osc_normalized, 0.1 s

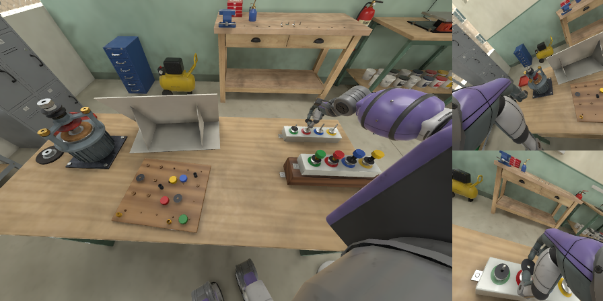R 461 -575 101, 11 13 -99, 75 -66 0, 14, tips 17 26 107, 17 66 108, 6 44 65, -11 42 58. L 339 382 430, 0 0 -100, -100 0 0, 96, tips 15 12 123, 21 -106 124, 4 -106 125, -12 -107 122. Base. Head -24 53. Camera 145 -30 567, 55 -25 -80, -41 -91 0

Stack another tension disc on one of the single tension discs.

[-0.003, -0.019, -0.033, 0.000, 0.000, 0.000, 1.00, 0.000, 0.000, 0.000, 0.000, 0.000, 0.000, 0.000, 0.000, 0.000, 0.000, 0.000, 0.000, 0.000, 0.000, 0.000, 0.000, 0.000, 0.000, -1.00, 0.000, 0.000, 0.000, 0.000, 0.000, 0.000, 0.000, 0.000, 0.000, 0.000, 0.000, 0.000, 0.000, 0.000, 0.000, 0.000, 0.000]
